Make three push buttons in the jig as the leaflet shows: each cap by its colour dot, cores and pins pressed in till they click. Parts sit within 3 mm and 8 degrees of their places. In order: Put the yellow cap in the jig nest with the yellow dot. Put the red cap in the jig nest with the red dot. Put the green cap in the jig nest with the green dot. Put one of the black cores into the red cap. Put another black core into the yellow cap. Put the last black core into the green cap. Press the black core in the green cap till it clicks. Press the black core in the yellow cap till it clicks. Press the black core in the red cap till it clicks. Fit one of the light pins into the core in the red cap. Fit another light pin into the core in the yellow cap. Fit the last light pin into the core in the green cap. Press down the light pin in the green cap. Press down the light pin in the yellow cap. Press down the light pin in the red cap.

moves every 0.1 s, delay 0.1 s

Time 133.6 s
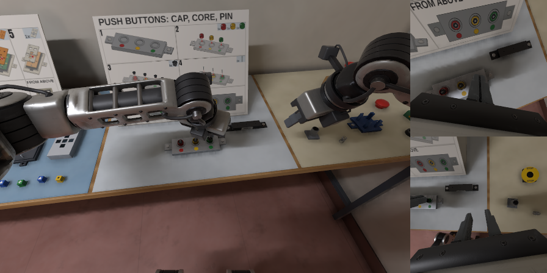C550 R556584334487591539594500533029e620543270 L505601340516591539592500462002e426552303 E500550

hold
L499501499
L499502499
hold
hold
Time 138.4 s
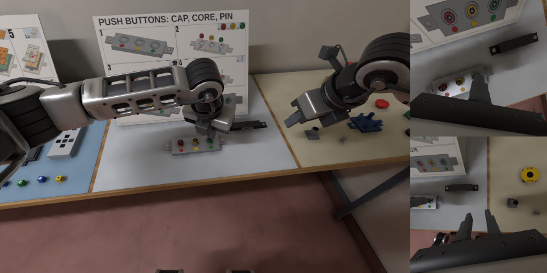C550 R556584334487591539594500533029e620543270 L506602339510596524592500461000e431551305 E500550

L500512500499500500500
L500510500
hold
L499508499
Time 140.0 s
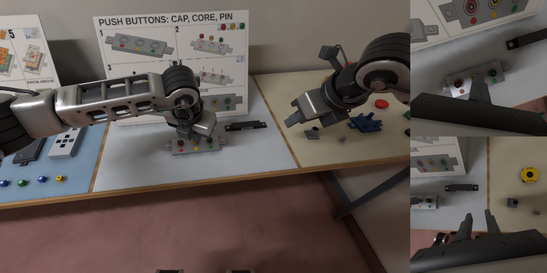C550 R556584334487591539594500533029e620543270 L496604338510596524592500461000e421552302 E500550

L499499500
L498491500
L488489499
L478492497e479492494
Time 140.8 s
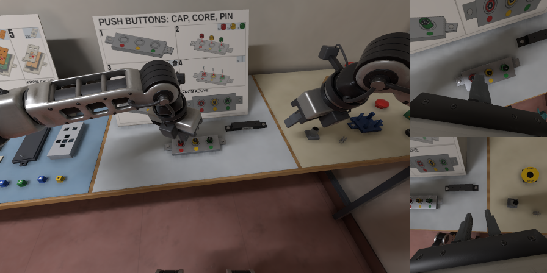C550 R556584334487591539594500533029e620543270 L485602336510597524592500461000e412550298 E500550

L499510500
L500510500
L500510500
L500508499
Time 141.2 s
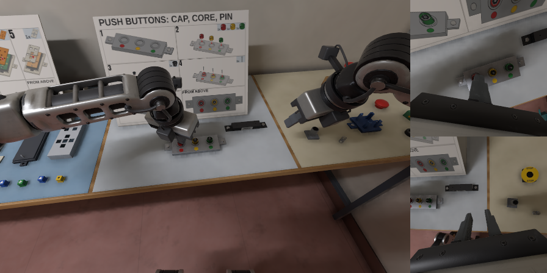C550 R556584334487591539594500533029e620543270 L485604336510596524592500461000e412551298 E500550

L499500499
L500492500
L500491501
L501494500
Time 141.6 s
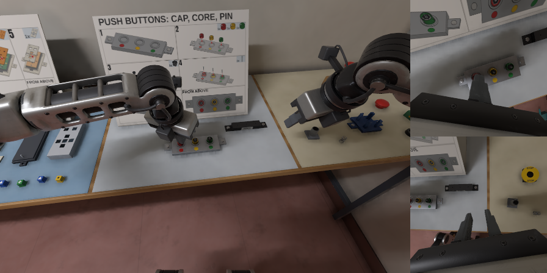C550 R556584334487591539594500533029e620543270 L485603336510597524592500461000e412550298 E500550

hold
hold
L494490498501499500500
L485481494501498500515
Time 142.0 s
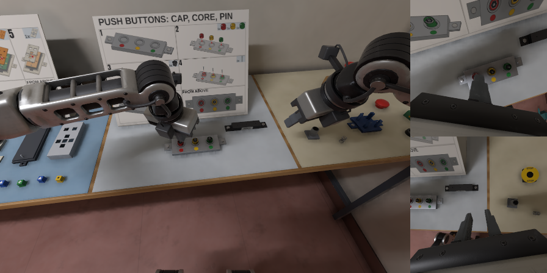C550 R556584334487591539594500533029e620543270 L485601336510597524592500461000e411549298 E500550

L470481488503494499500
L458487483504491499529
L452490481505489499500
L450490481506488499514
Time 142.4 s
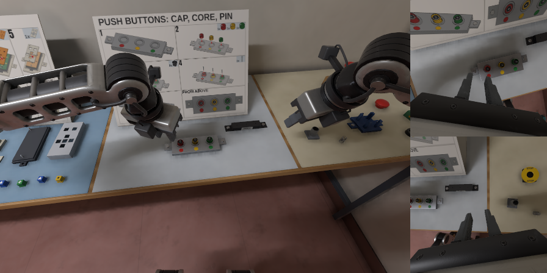C550 R556584334487591539594500533029e620543270 L471594330508595529596501471029e396545288 E500550

L450491480506488499500
L452491480505489499507
L461492484504491499500
L472494489503494499500
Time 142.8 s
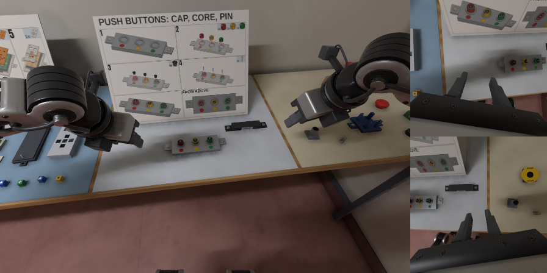C550 R556584334486591539594500533029e620543270 L452590323505592538599501486050e383542274 E500550

L485497495501497500500
L495500498
hold
L501501500500500500500
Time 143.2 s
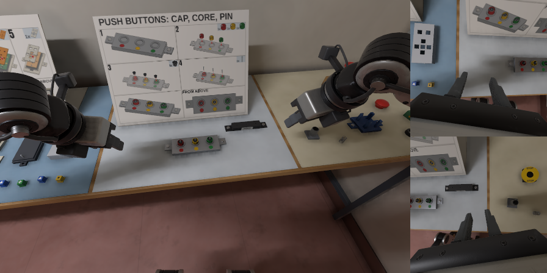C550 R556584334487591539594500533029e620543270 L444588320503591541600500491050e378539265 E500550

L500500500
L500500500
hold
hold
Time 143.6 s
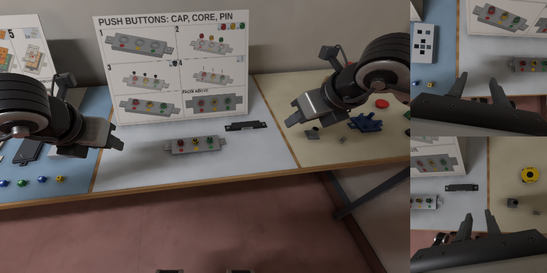C550 R556584334487591539594500533029e620543270 L444589320503591541600500491050e378539265 E500550

hold
hold
hold
hold
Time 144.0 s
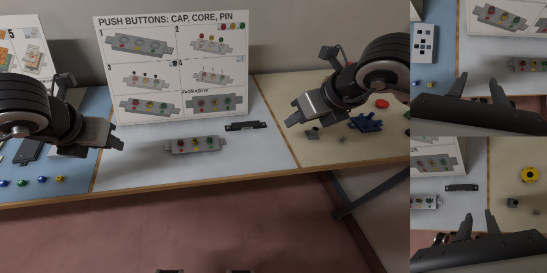C550 R556584334487591539594500533029e620543270 L445589320503591541600500491050e378539265 E500550

done
